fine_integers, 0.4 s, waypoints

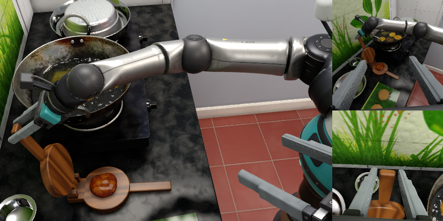R 724 -140 297, 78 -4 -62, -6 -100 0, 39. L 275 143 520, 50 -77 -39, -84 -55 1, 80. Camera 444 385 915, -8 -66 -75, -99 12 0
72355,-14044,29732,28028,-775,13594,3900,27522,14320,51990,19855,-10616,13011,8000

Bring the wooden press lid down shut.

72753,-14093,29532,28001,-768,13632,3670,27522,14315,51997,19852,-10617,13011,8000
